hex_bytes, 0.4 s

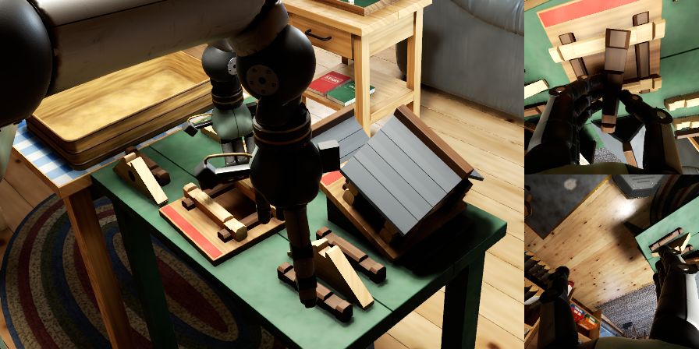R -16 520 601, 0 100 0, -16 0 99, 126, tips 0 -75 145, 23 74 147, 0 74 147, -23 74 147. L -128 766 1147, -1 100 0, -33 0 94, 21, tips 0 20 144, 23 -19 146, 0 -19 146, -23 -19 146. Base. Camera 1680, -6 57 82, 99 10 0

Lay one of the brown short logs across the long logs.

8007FB8018008008000008008008008008008008008008008008008007E85288AA7F6809506F3E800800800800800800800800800800800800800800800
